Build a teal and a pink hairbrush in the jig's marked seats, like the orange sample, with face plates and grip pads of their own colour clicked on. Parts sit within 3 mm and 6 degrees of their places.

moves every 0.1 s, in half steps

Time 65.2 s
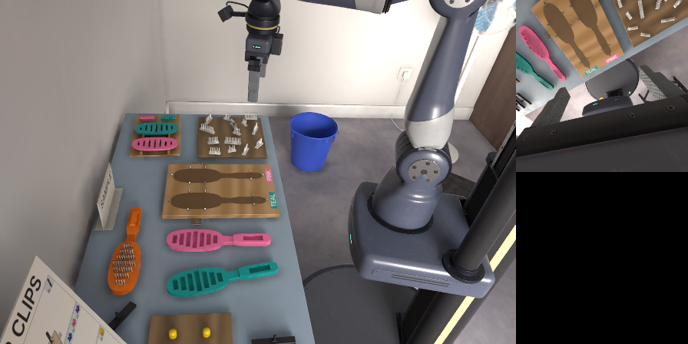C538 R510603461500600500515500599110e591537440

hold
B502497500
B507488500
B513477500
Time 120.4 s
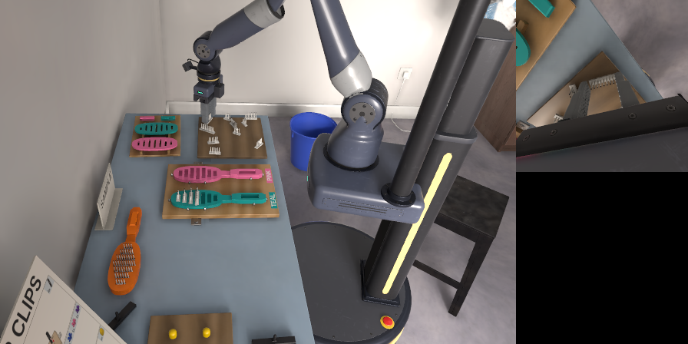C538 R476668529500600500534500594036e534552509

R502500500500500500460
hold
hold
hold
R500472500
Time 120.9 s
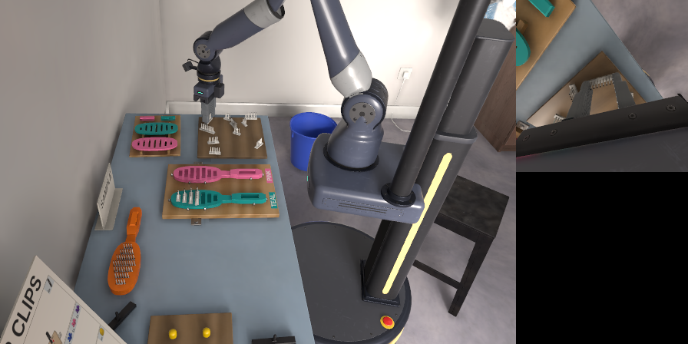C538 R476668529500600500534500594034e534552509

R502446498
R502444481500498500500
R504458458500494500500
R505472422500490500500
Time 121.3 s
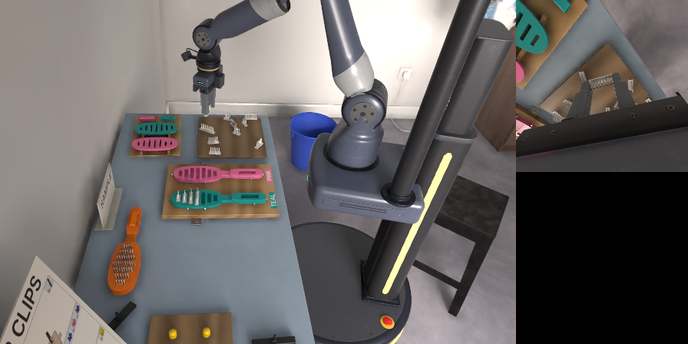C538 R476658526500600500532500595034e540547505

R509486390498486500500
R510496376498482498500
R508498374500482500500
R507500372500484500500
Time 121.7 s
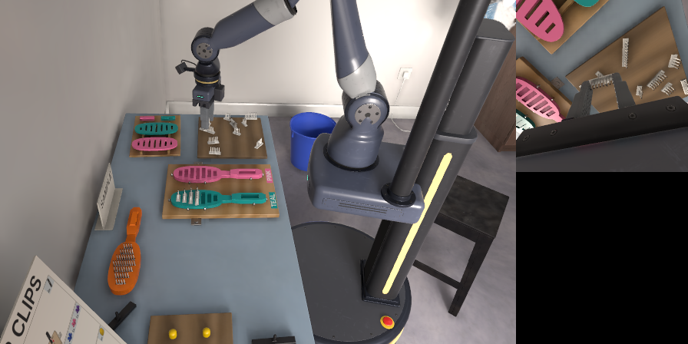C538 R478656499500600501520499598034e544545495

R508500374498484500500
R510500374498482500500
R508498374498482500500
R507498372498482498500
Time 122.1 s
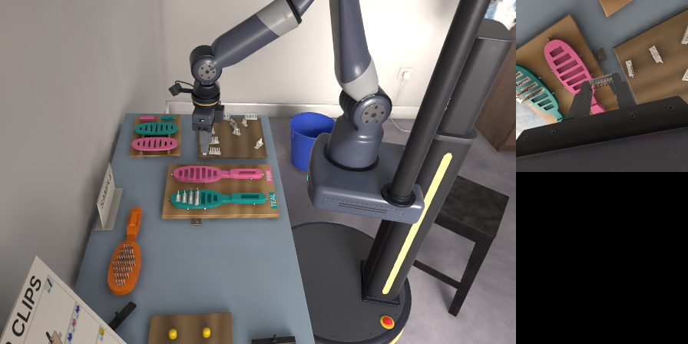C538 R479656471500600501507499600034e544545484

R508500374498482498500
R509502382498484500500
R507502391498486500500
R506510415498488500500
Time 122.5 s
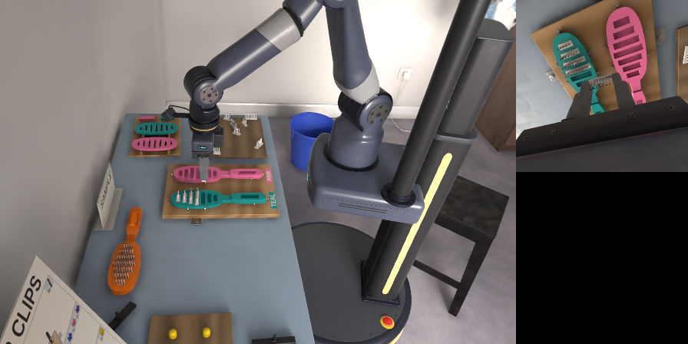C538 R481656445500600501495499600034e542548474

R503520444498492500500
R501526473498496500500
R501528494
R502518502
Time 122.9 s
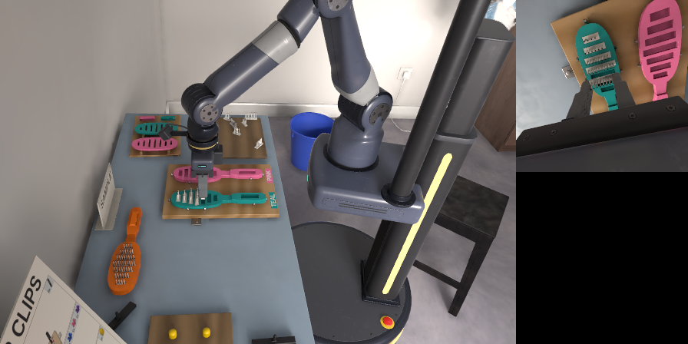C538 R481661437500600500491500600034e539551469

hold
hold
R500498502
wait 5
R503498504
hold
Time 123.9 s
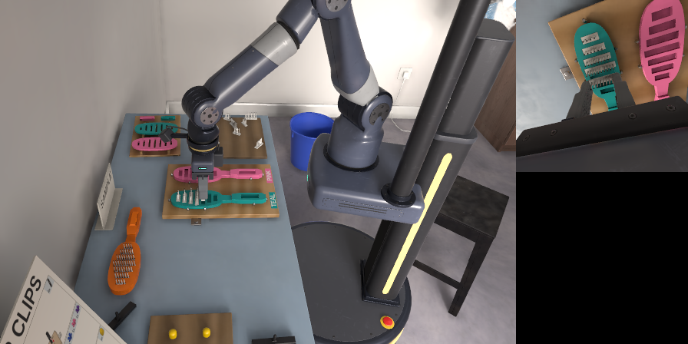C538 R481662437500600500491500600034e539551469

hold
R500498502
hold
R500502502
R500508502
R500514502
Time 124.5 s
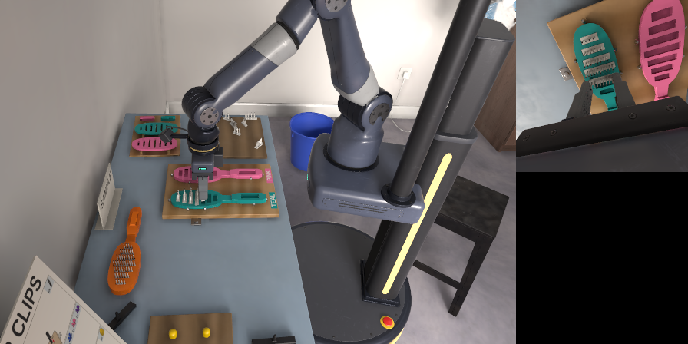C538 R481663438500600500491500600034e539552469

R500516502
R502512502
hold
hold
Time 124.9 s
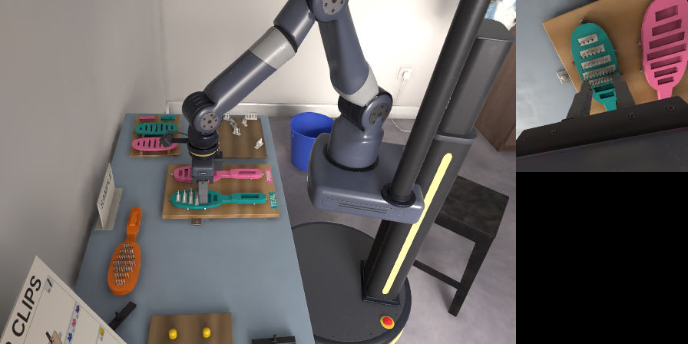C538 R481666438500600500491500600034e537552468

R500498502500500500510
R500498502500500500509
hold
hold
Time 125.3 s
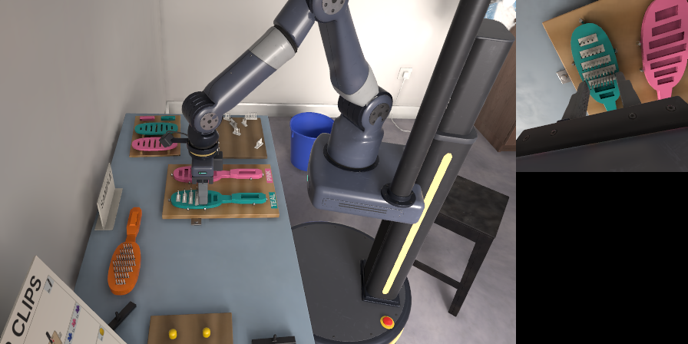C538 R481666438500600500491500600043e537552468

hold
hold
R502474502
R501454506500502500500
R502464530500518500500
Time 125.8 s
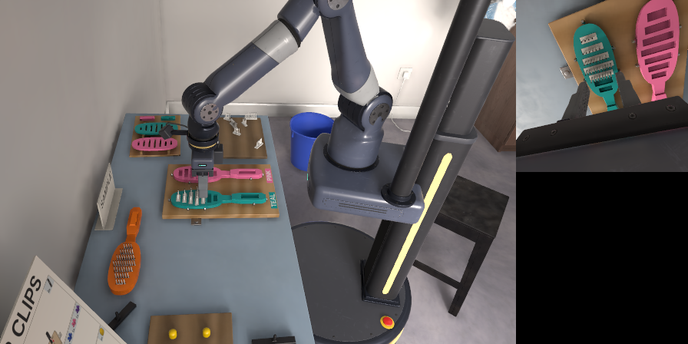C538 R481660439500600500493500600043e540551469

R502488561500538500500
R503498595500558500500
R503498618500574500500
R502498626500580500500
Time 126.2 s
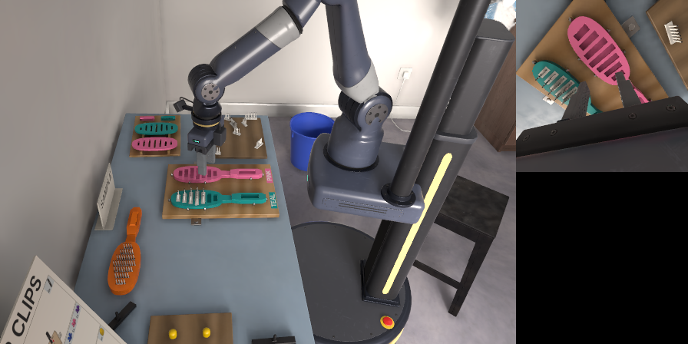C538 R481659460500600500539500592043e542547478

R503498628500580500500
R503498630500580500500
R505500627502580500500
R503500616502572500500
